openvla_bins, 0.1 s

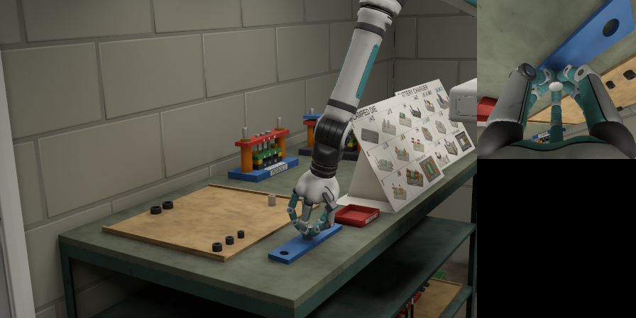R 165 163 1435, -17 89 43, -70 -42 58, 18, tips 0 -18 145, 15 -6 144, 10 12 144, -10 14 145, -17 -7 145. Base. Camera 544, -4 -97 -23

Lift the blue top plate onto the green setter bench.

128 128 128 128 128 128 8 128 119 134 138 125 136 136 137 137 121 138 138 115 123 138 128 128 128
